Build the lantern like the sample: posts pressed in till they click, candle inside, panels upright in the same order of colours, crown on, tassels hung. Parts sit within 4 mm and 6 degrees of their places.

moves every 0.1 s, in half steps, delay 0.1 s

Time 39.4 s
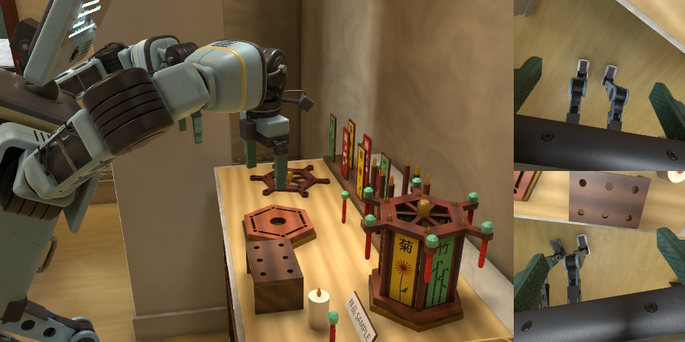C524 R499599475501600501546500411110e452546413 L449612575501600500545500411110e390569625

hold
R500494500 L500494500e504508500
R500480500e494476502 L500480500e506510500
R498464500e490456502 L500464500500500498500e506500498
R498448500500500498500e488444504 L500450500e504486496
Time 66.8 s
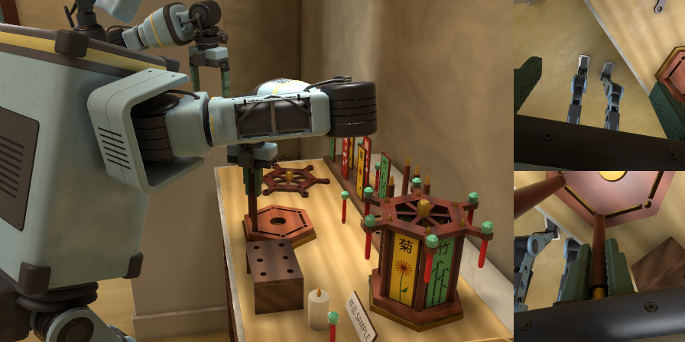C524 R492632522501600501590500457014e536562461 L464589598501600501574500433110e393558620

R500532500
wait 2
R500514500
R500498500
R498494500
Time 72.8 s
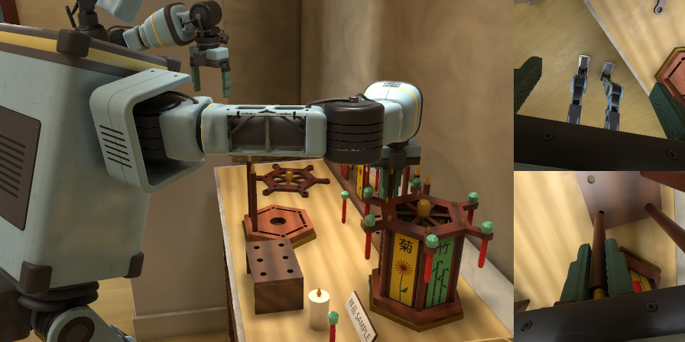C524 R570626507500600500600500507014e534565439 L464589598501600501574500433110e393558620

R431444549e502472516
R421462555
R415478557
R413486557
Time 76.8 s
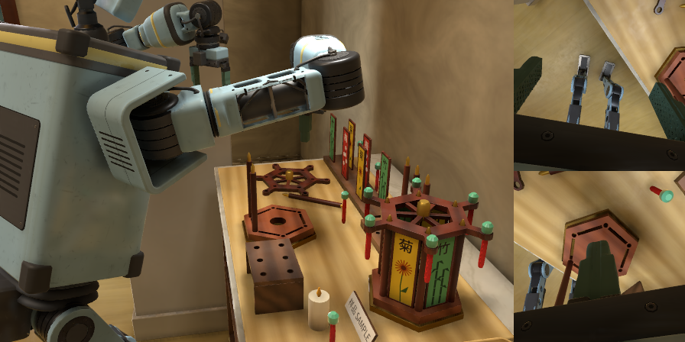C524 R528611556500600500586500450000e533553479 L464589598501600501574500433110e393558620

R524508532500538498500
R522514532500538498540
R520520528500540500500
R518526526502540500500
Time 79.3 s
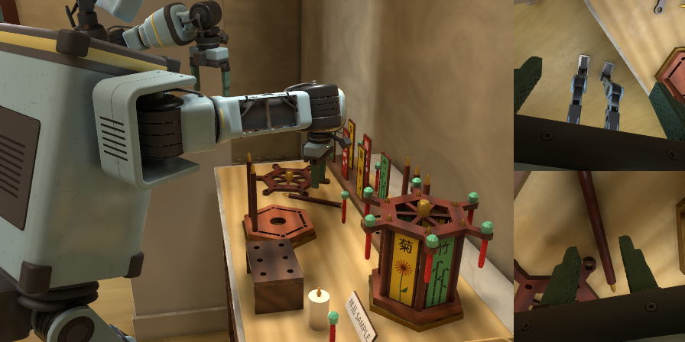C524 R538650572500600500453500412040e527573499 L464589598501600501574500433110e393558620

R512516494
R522532488
R526542486
R524542490
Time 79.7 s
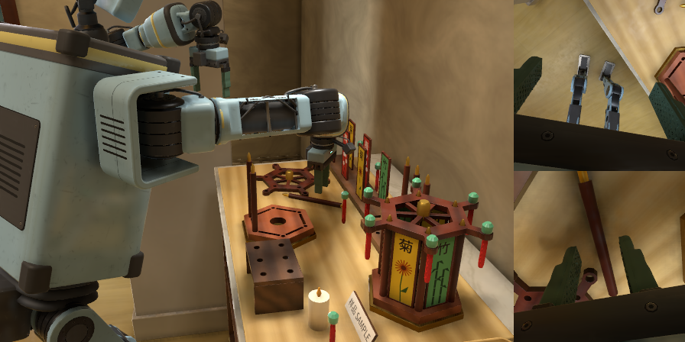C524 R541654570500600500454500411040e527575499 L464589599501600501574500433110e393558620

R514538494
R504532498
R500528500
R500524500
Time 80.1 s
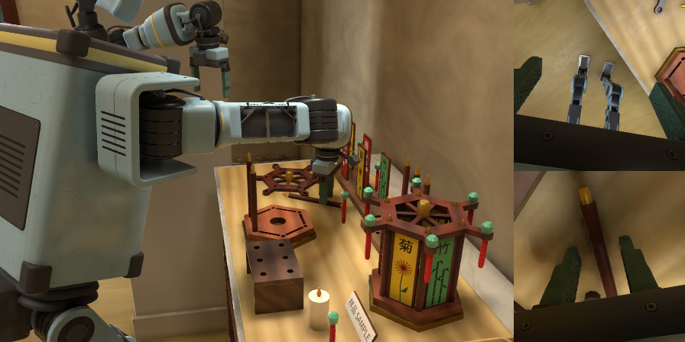C524 R544662569500600500454500411040e526580499 L464589599501600501574500433110e393558620

R500516500
hold
hold
R500500500502500500460
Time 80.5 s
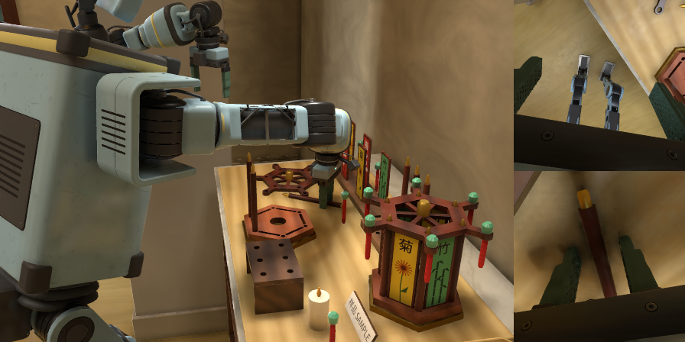C524 R544665569500600500453500411040e525582500 L464589599501600501574500433110e393558620

hold
R500500500500500500500
hold
R500496500
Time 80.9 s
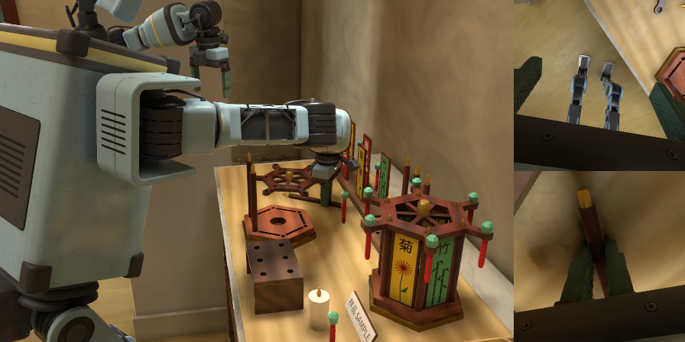C524 R544665569500600500454500411013e525582499 L464589598501600501574500433110e393558620

R500470500e508476496
R502442500e512460490
R502430500e512458488
R500434500
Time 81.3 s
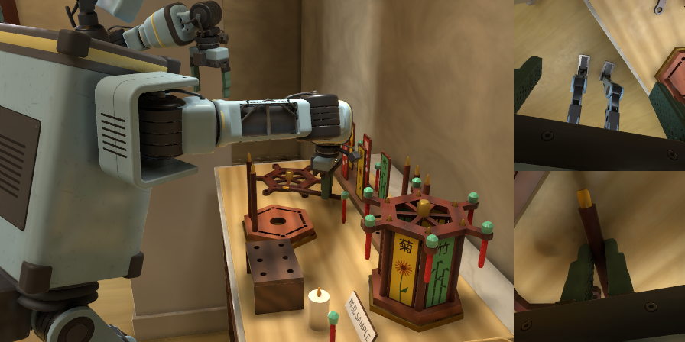C524 R544657569500600500454500411013e527578498 L464589599501600501574500433110e393558620

R500460500
hold
hold
R498500500
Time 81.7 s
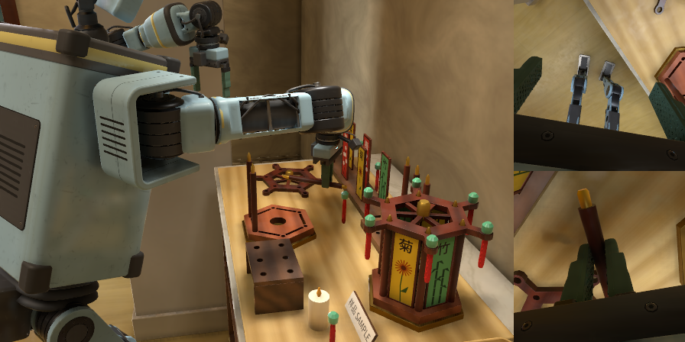C524 R544650569500600500454500411013e528573497 L464589599501600500574500433110e393558620

hold
hold
R500464500
R500428500
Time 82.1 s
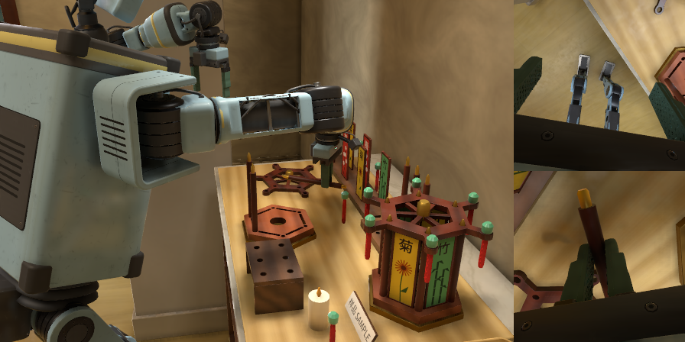C524 R544649569500600500454500411013e528573497 L464589599501600501574500433110e393558620

R492412500
R482426498502502506500e506458486
R472452502508506514500e508476482
R466480504512508524500
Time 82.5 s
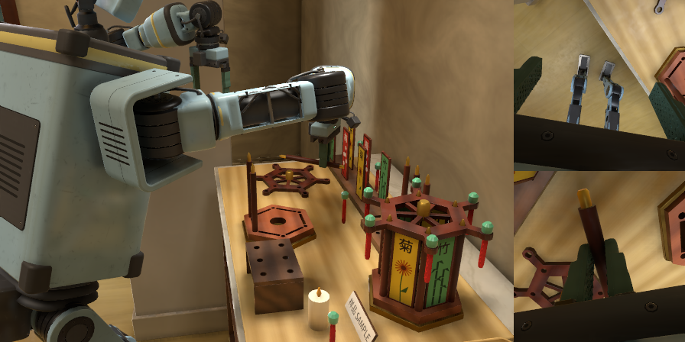C524 R541632569497600502453501412013e529565494 L464589598501600501574500433110e393558620

R462498504514510528500
R464498504516510528500
R464498502518510528500
R464498504518512528500
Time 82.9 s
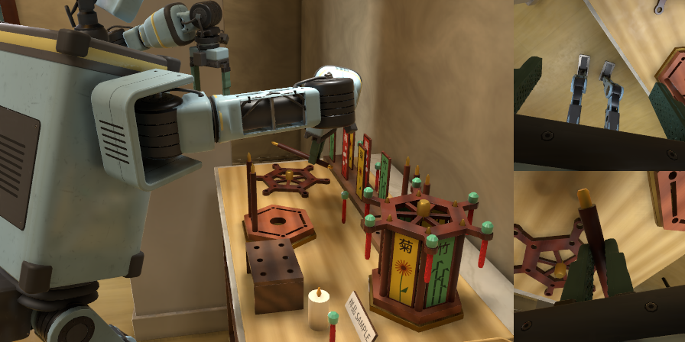C524 R534631570479597514447500416013e532567488 L464589599501600500574500433110e393558620

R464498504518512528500
R464496504520510526500
R464496504520510526500
R464496504520510526500
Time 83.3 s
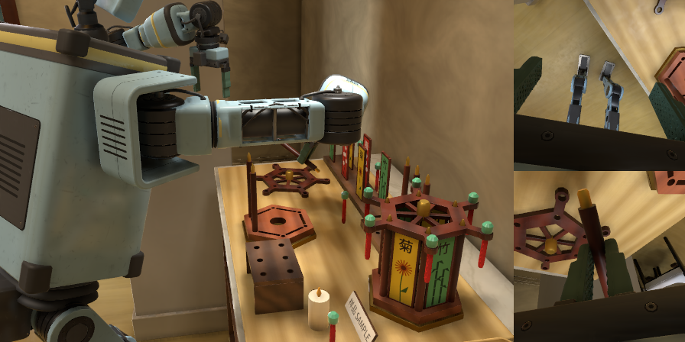C524 R526631570462588529440500420013e534572480 L464589599501600501574500433110e393558620

R466496504520510526500e506522466
R466494506520510524500
R466494506520510524500
R466492504522510524500
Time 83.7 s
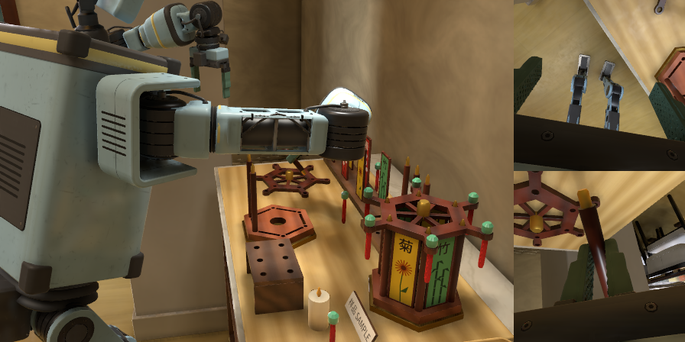C524 R518630572450574544434500425013e535577473 L464589599501600500574500433110e393559620

R466494504524510524500
R468494504524510524500
R468492504522510524500
R468492504524510522500
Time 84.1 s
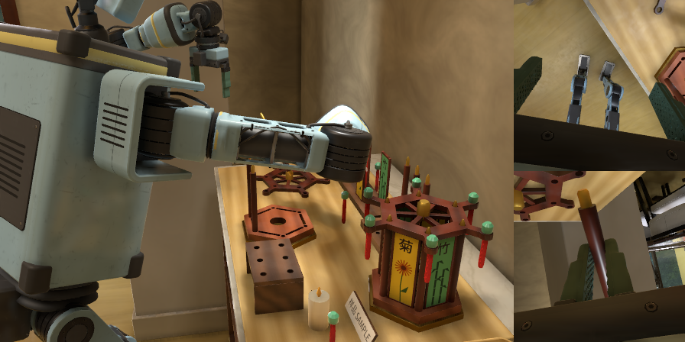C524 R511628572442556559429500430013e535584465 L464589598501600501574500433110e393558620

R470492504524510522500
R470494502524510522500
R470492504524512520500
R470492504526512520500
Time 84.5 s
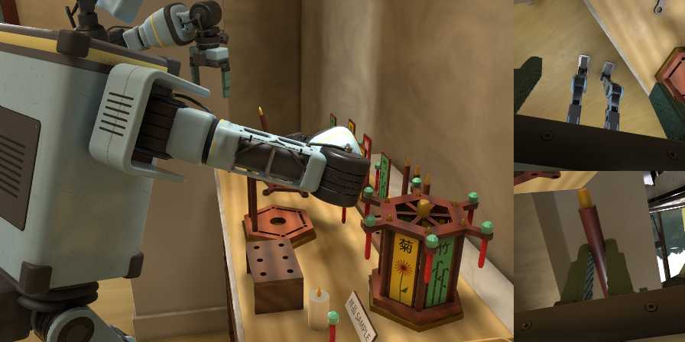C524 R505627573440535572423500436013e532593459 L464589598501600501574500433110e393558620

R470490502526510520500e470564476
R470492502526510520500e462574478
R470490502526510520500e454580479
R472494500524510518500e452578483
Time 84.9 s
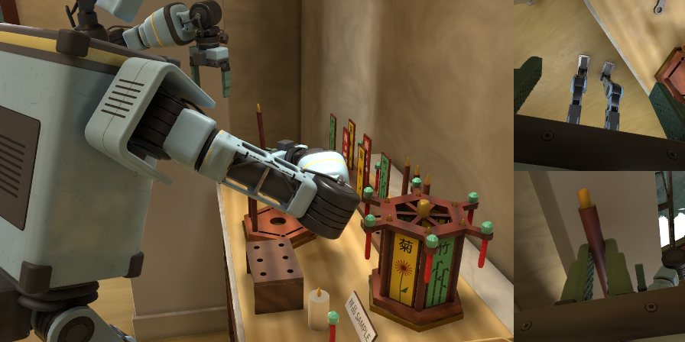C524 R498625574442512581419500442013e527606453 L464589598501600501574500433110e393558620

R484494500516506510500
hold
R500498502502500500500
hold
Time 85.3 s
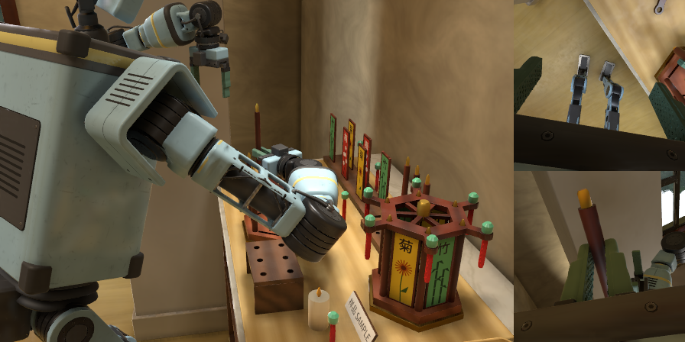C524 R496624574445500584416500445013e520616451 L464589598501600501574500433110e393558620

hold
L512472490500500500460e510464490
L526444478500500500460e520432478
L552442459500500500460e544416459
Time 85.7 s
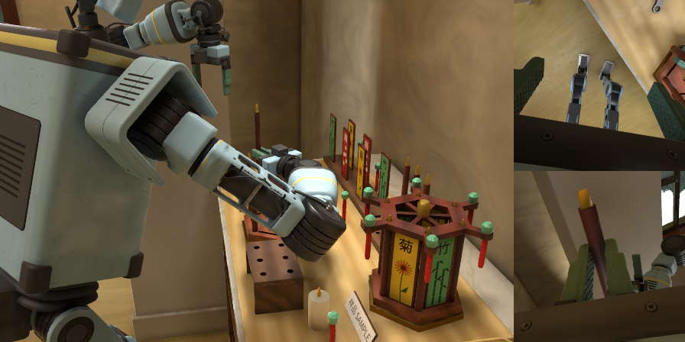C524 R495624574445500584416500445013e520617451 L466585597501600501574500433099e394556619

L575462443500500500460e565434445
L589480435500500500465e581462435
L591494433e587484429
L587508433
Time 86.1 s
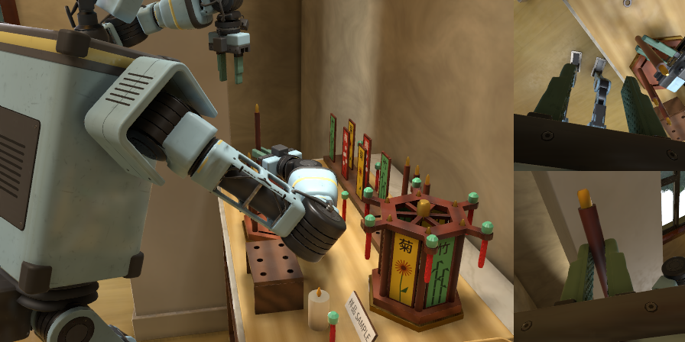C524 R496624574445500584416500445013e520616451 L481578585500600500574500433042e407542608

L581520437
L557532457
L532536476
L512526492
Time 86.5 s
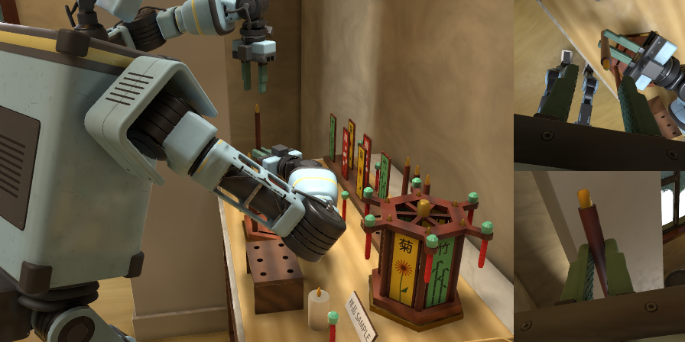C524 R496624574445500584416500445013e520616451 L496583573500600500574500433042e422543594

hold
hold
hold
L498530496
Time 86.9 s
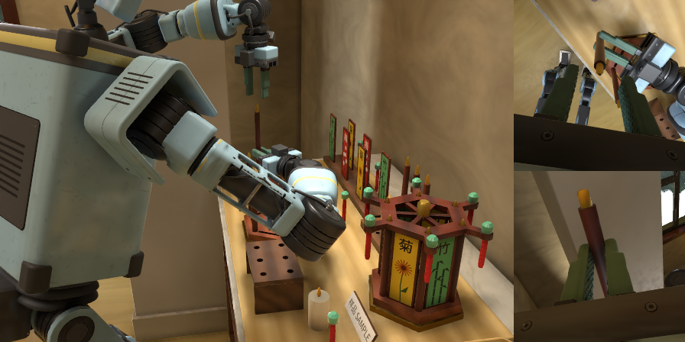C524 R496624574445500584416500445013e520616451 L497585573500600500574500433042e423545593

L498562494
L498584496
L498586498
L498582498
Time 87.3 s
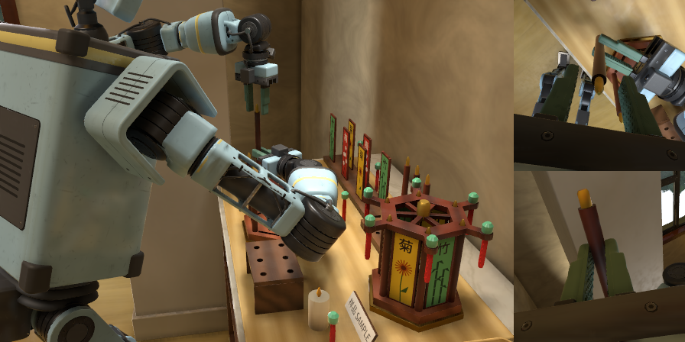C524 R496624574445500584416500445013e520616451 L496598572500600500574500433042e423551595

L500568500
L500540500
hold
hold
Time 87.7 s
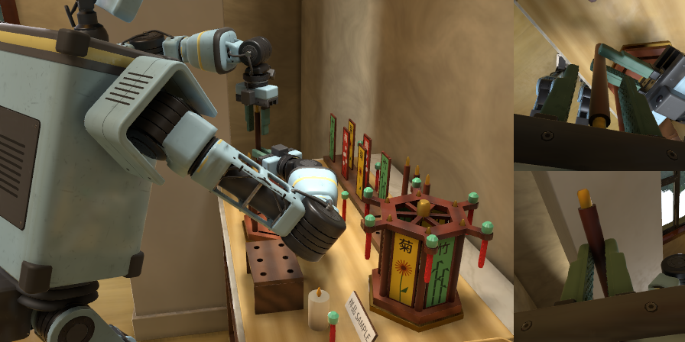C524 R496624574445500584416500445013e520616451 L496610572500600500574500433042e423558597

L500500500500500502460
L500500500500500502460
L500500500500500500460
hold
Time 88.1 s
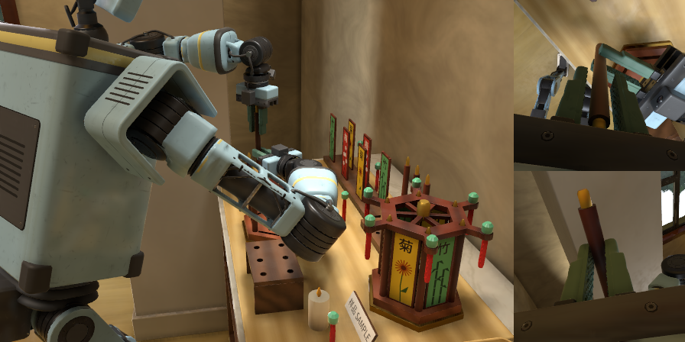C524 R496624574445500584416500445013e520616451 L496610572500600500574500433018e423558597

hold
hold
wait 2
R500500498500500500527
hold
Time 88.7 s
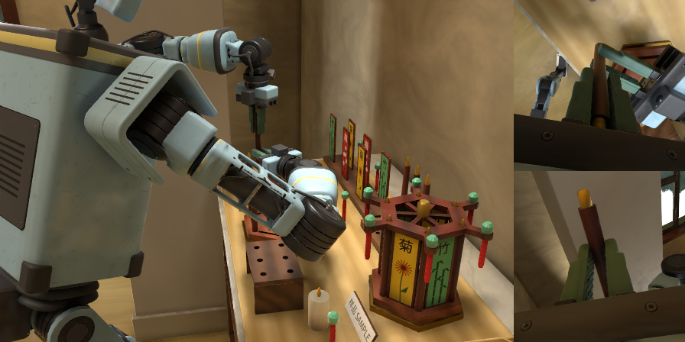C524 R496624574445500584416500445013e520616451 L496610572500600500574500433014e423558597

hold
hold
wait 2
R506500492
R518500474e494506476
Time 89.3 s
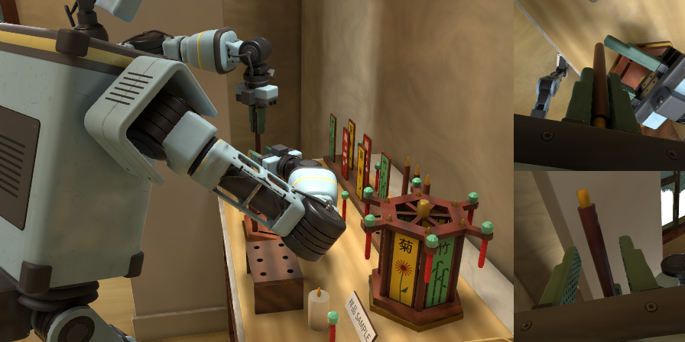C524 R496624574445500584416500445040e520616451 L496610572500600500574500433014e423558597

R528500458e488512462
R533500452e482514458
R533498452e482510460
R529500456e486504464
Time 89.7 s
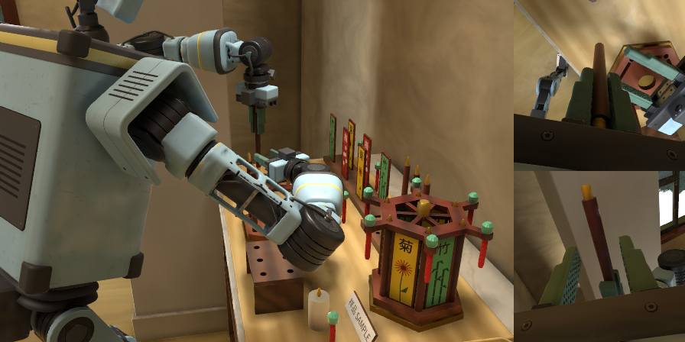C524 R501624566445500584416500445040e518618444 L496610572500600500574500433014e423558597

R520502466
R510498484
hold
R500500502
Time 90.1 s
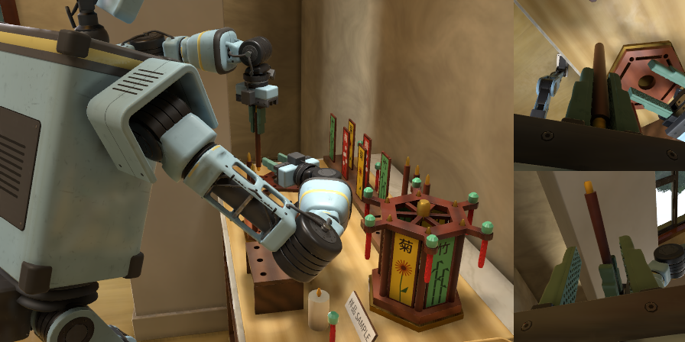C524 R505624559445500584416500445040e516618438 L496610572500600500574500433014e423558597

hold
R500490500494500496500
R500468500482500488500
R506450498472500482500
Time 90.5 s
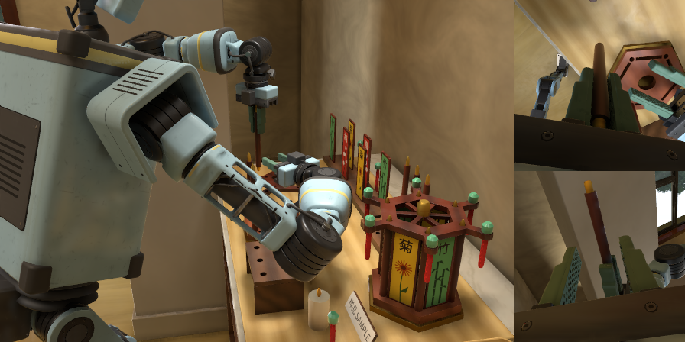C524 R505623559445502583417500445040e517617438 L496610572500600500574500433014e423558597

R512448496470500480500
R526464492470500480500
R546484485470500482500
R560500481470500482500
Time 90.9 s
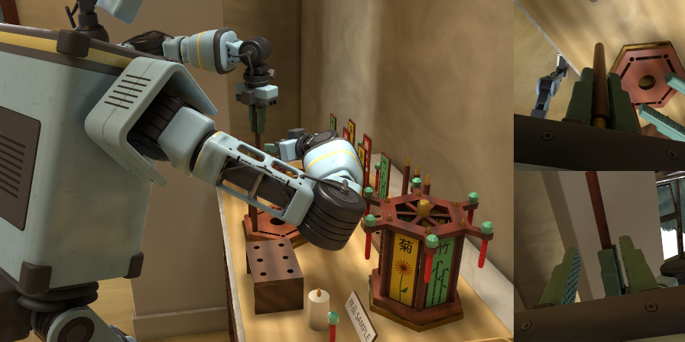C524 R508614558447527581417501445040e527600438 L496610572500600500574500433014e423558597

R564508481470500480500
R564508481470500480500
R564508481470500480500
R564508481470500480500
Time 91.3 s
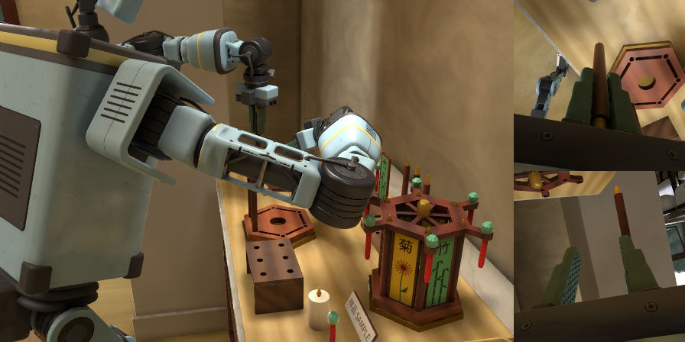C524 R521614554453551572416500445040e530591439 L496610572500600500574500433014e423558597

R564506481472500480500
R562506479472500482500
R564506479470500482500
R564508479470500480500
